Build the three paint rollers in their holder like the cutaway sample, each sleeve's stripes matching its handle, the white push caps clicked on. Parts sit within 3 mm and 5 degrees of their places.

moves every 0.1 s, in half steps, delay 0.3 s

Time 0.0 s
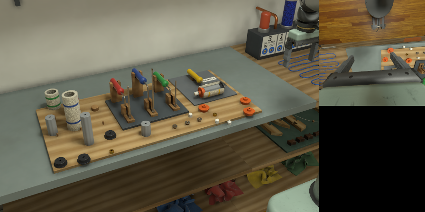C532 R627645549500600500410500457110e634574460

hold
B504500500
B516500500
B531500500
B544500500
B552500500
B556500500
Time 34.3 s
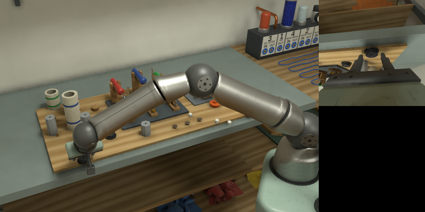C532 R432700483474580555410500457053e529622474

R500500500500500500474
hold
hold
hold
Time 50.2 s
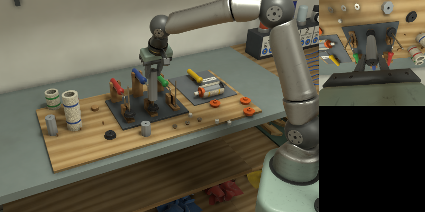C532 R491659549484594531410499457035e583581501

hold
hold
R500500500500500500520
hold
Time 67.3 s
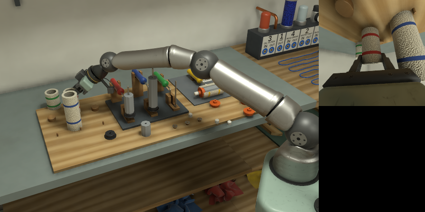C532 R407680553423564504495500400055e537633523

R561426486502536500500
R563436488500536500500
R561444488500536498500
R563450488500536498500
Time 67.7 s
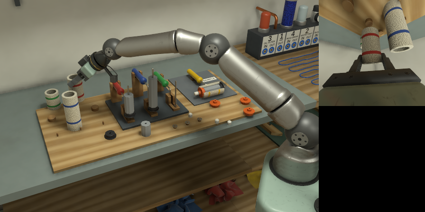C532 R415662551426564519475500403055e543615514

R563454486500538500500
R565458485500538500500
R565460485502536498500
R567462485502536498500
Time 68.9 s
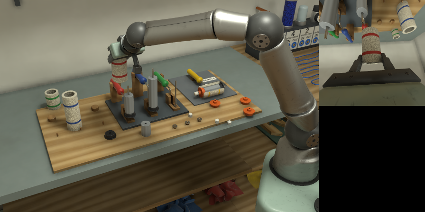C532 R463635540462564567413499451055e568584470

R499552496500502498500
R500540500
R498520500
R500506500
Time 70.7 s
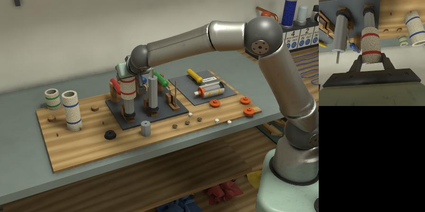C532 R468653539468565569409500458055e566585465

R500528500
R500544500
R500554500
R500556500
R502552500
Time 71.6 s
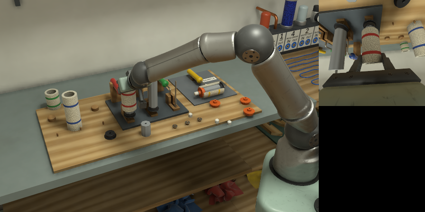C532 R468668539467565569409500457055e560590462

R500510500
hold
hold
R500500500500500500517
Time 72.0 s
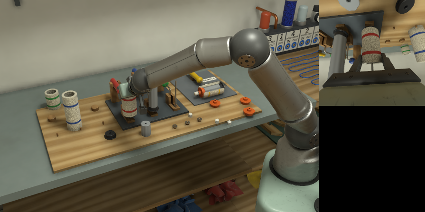C532 R468672539468565569409500458055e557592461

hold
hold
hold
R500492500
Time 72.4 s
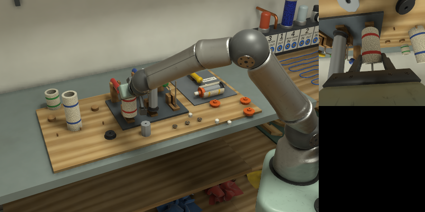C532 R468673539467565569409500458071e557592460

R500476500
R500452500
R500430500
R484428498500494500500
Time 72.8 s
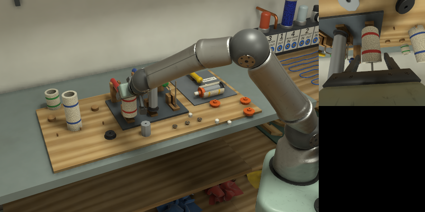C532 R468672539467565569409500458072e557592461

R459442493500488498500
R430458491498480498500
R410472488496472499500
R399480485496466499500
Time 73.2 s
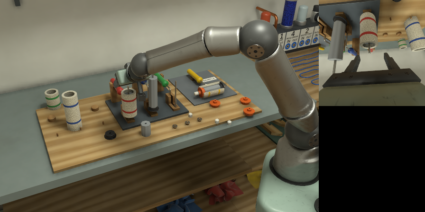C532 R465658538465565568411500455072e563587464

R395488484496464497500
R395494486497462496500
R395502486498462498500
R397508484496466499500
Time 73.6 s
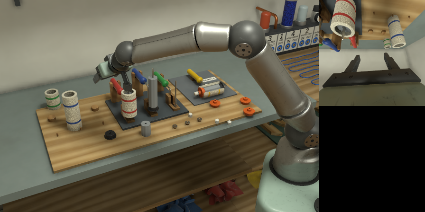C532 R445652535453567557423500437072e557590472

R399518483497468496500
R418526487498476498500
R449530493498486500500
R477522495500492500500
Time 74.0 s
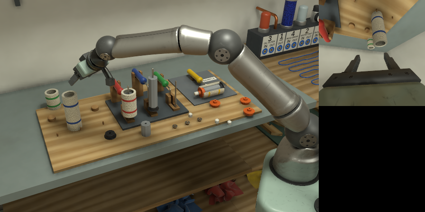C532 R423652533442570542442500419072e546601484

R492512499
R498504500
hold
hold
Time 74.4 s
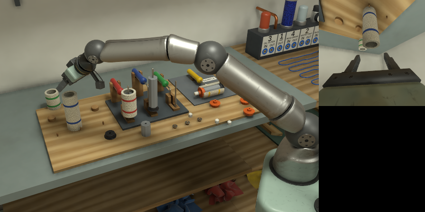C532 R413657531439571535450500413072e537612490

R500516500
R500534500
R500550498500500502500
R502554498
R502544500
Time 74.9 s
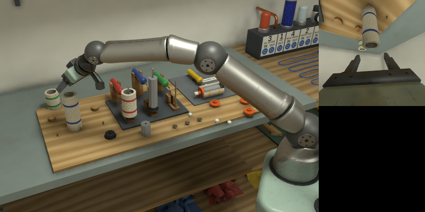C532 R413659531439571535450500413072e537612490

R500528500
R500512500
hold
R500500500500500500479
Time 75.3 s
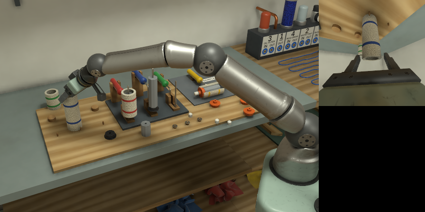C532 R413669531438570535450500413072e536613489

hold
hold
hold
R500498500
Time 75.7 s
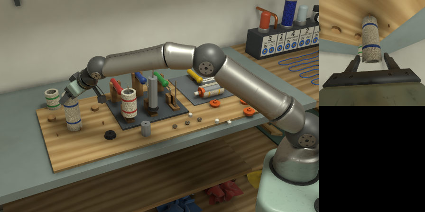C532 R413671531438570535450500413072e536613489

R500486500498500500495
R498474498500500500500
R485464494504496499500
R466462486510494501500
R449466483520488501500
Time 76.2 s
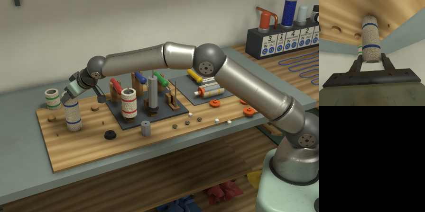C532 R413670531438570535450500413055e536613489

R439472478529484502500
R441484482533482502500
R448496487535480503500
R456502490535480503500
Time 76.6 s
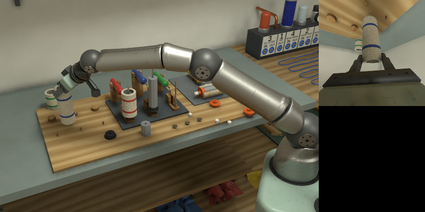C532 R406662529436567537455507411055e532619488

R463506493533482502500
R467512494533482502500
R469516496533482504500
R472520500533482504500
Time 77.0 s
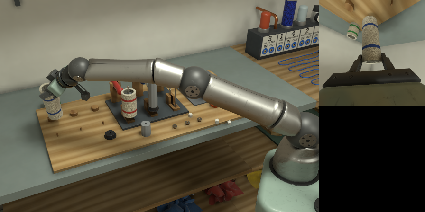C532 R395660526430556543468530410055e525632486

R476522501533482502500
R478524501533480502500
R478524501535480503500
R481528507534482501500
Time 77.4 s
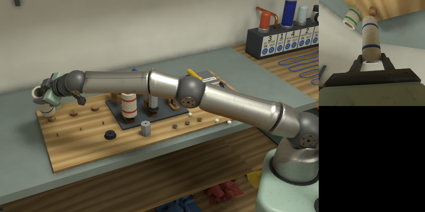C532 R388663525423544546480551417055e522638484

R483528506533484502500
R485528508531484504500
R485528508529484502500
R489526512527486502500
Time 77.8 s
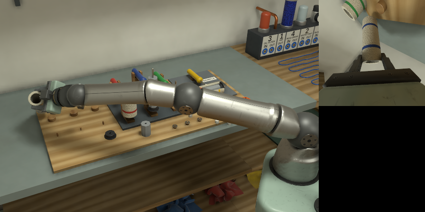C532 R383669526416532544491571430055e521643482

R491524511525488503500
R491524509522488501500
R494522513522490501500
R494520513520492501500
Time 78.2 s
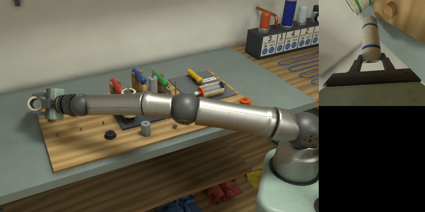C532 R380675528411521540497585447055e519651479

R493518511518492502500
R496516517514494502500
R498514512512494502500
R499508506
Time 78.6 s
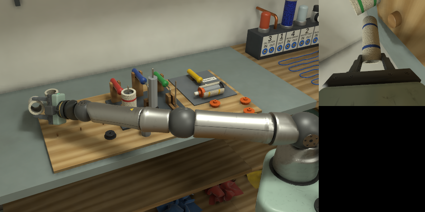C532 R379680530408515535500592461055e517663478

hold
R500498502
hold
hold
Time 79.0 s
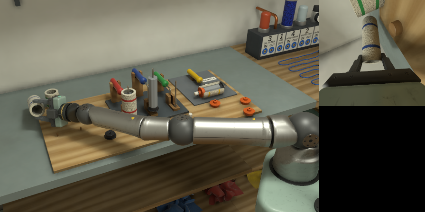C532 R378684532406511533501595470055e517671480

hold
R501506504502504500500
R503512508502506500500
R504514512500506500500
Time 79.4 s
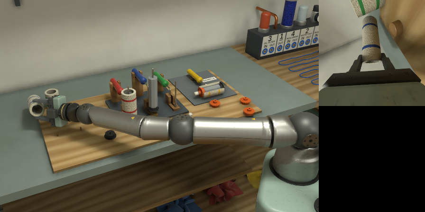C532 R378683533406511533501595470055e517671481

R504510512500506500500
R506506511500506500500
R505504509500506500500
R503502508500506500500
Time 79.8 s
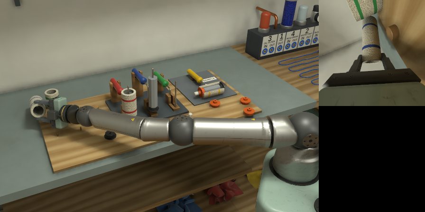C532 R379686534408511537500595470055e518672481

R503500508500508500500
R505498507500508500500
R504498503500506500500
R504500503500506500500
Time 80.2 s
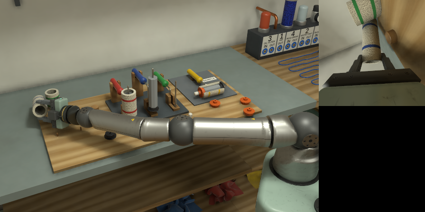C532 R380687536409511541499595470055e518672481

R505500505500506500500
hold
R500500502
hold
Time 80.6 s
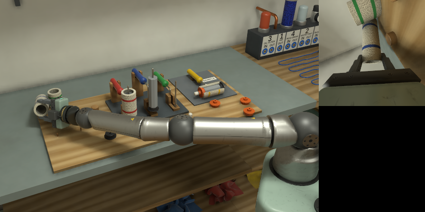C532 R381686537412511545497595470055e517671481

hold
R502500502500502500500
R504500503500504500500
R507500507500508500500
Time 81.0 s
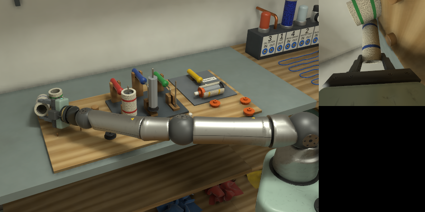C532 R381687538412511546497595470055e517671481

R509500509500512500500
R510500511502514500500
R512498511502514500500
R513498510500514500500
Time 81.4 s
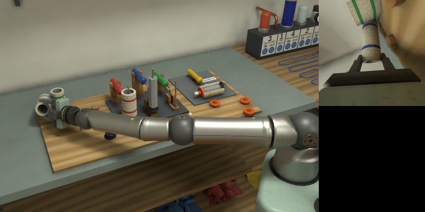C532 R382687539414512550495595470055e517670480

R513500508500512500500
R513502508500512500500
R515500510500514500500
R515500508500514500500
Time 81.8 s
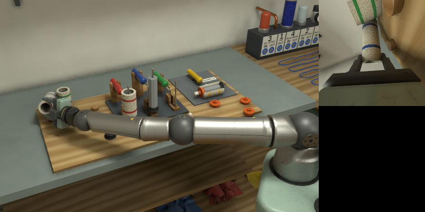C532 R385686541420511559492595471055e517670479

R515500508500514500500
R515500508500514500500
R517500506500512500500
R517500506500512500500
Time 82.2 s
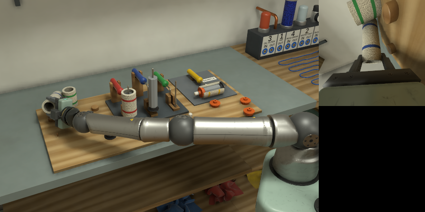C532 R388687543426511566490595472055e517669478

R517498508500512500500
R517500508500512500500
R517500506500512500500
R517500504500512500500
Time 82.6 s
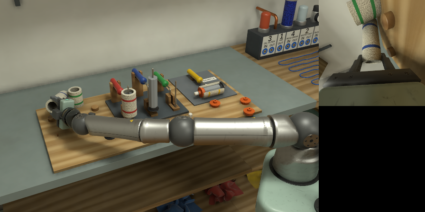C532 R392687544433512573487595473055e517669476

R517498504500512500500
R514500502500510500500
R510500503500508500500
R508500503500506500500
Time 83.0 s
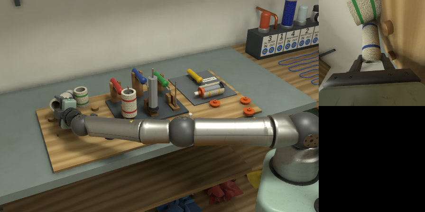C532 R395687546440512579485595474055e517669475

hold
R502498500
hold
hold
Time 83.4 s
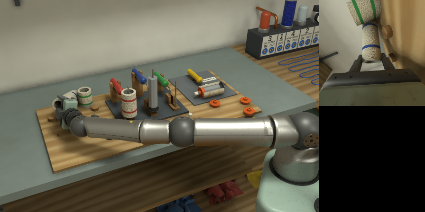C532 R398687546444512582483595475055e517669475

hold
R493492491500496502500
R487480478498494502500
R490462453488498504500
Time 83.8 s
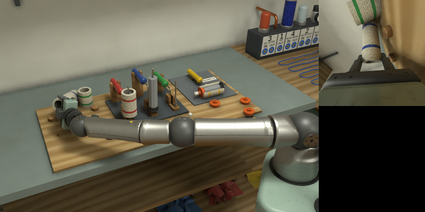C532 R398686546444512582483595475055e517669475

R497446434478504505500
R505430435471508508500
R512422454465508509500
R520420485461508509500
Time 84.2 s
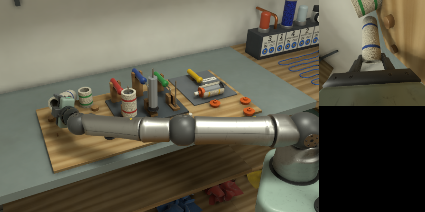C532 R396680539442515580481593469055e517665473

R528424510459510512500
R534434542459512512500
R537442562461510509500
R541450577461508509500
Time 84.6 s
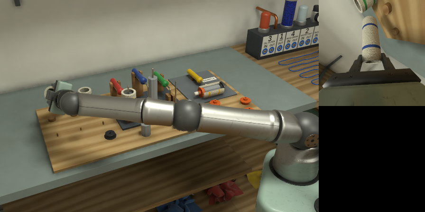C532 R399664531446532577472580447055e519649469

R543458583463510511500
R544468589465510509500
R544478591467508508500
R547484595469508508500
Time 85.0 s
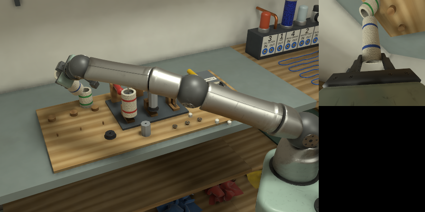C532 R408651545448550569461558428055e524633478

R549490594471508508500
R549500594471506508500
R551508592471506508500
R554518588471508508500
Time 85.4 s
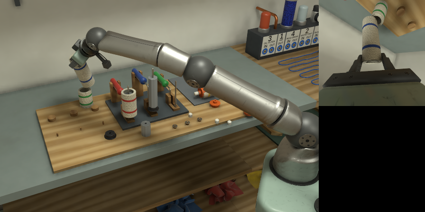C532 R418647565448562558453536420055e529625493

R556530583473508508500
R558544571473506508500
R554556555475506507500
R540550531482506504500
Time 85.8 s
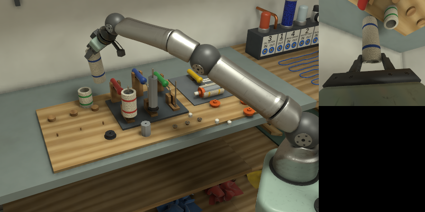C532 R430650585447571546446514417055e536622508

R525536509490504501500
R512520500
R504506499498500500500
hold
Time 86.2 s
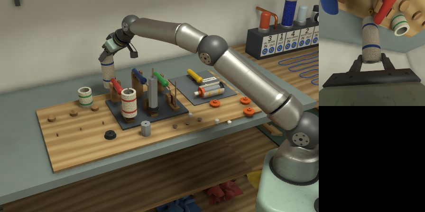C532 R440660595445575537443498418055e543617516

hold
R500502500
R502506498
R501510496
R501510496
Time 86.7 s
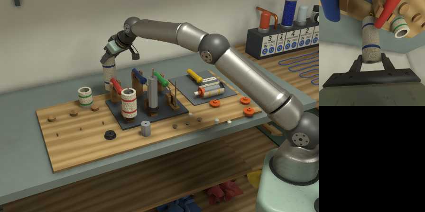C532 R441662595445575536442497418055e544616516

R501510496500498500500
R503510496
R503510496
R501510496
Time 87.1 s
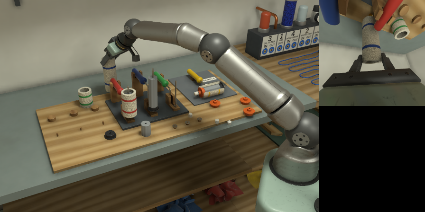C532 R441664594445575536442497418055e544615516

R501510496
R500510498
R500510500
R500512500
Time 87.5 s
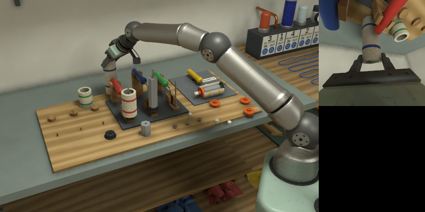C532 R442666593444575536443497418055e544614515

R502512500
R502510498
hold
R500500500
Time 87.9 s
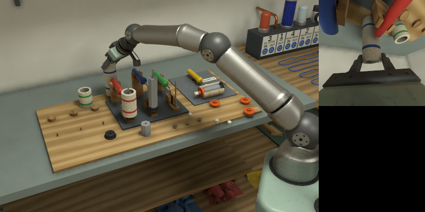C532 R442668593444575536443497418055e544614515

hold
hold
R505500505
R512500513
R521500517498500502500
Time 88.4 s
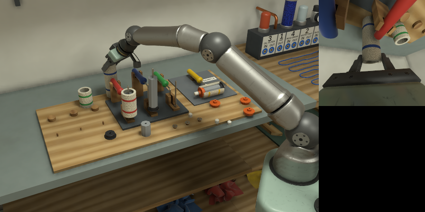C532 R442670593444575536443497418055e544614515

R527500521
R533500524500500500500
R540502525502500500500
R546500526
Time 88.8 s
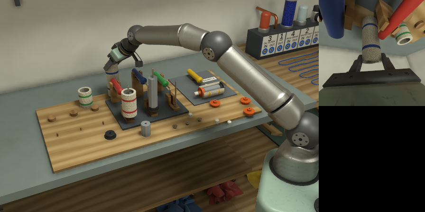C532 R445670595444575535443496418055e546613516

R554500529
R559500530502500500500
R561500530
R561500532
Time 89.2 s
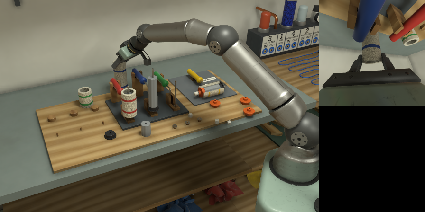C532 R453670600444574536443496418055e551609519

R561500532
R561500532
R561498530
R561500530
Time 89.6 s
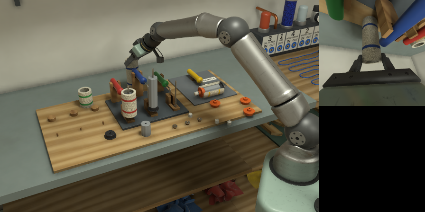C532 R466670607443574537443497418055e560603522

R560500528
R556500527
R550500526
R541500521
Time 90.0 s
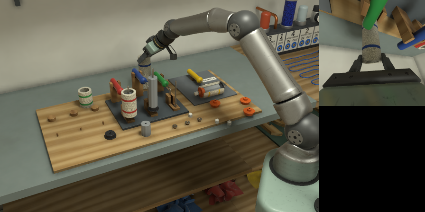C532 R480670614444574537443497418055e568600525

R537500519
R532500516
R528500514
R524500511
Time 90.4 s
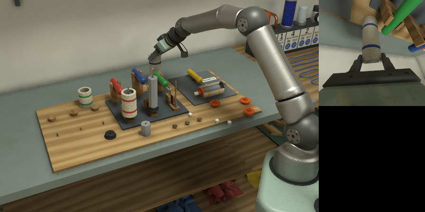C532 R491670619444574537443497418055e575598528

R517500508
R509500505500500502500
Re497498496
R496498499
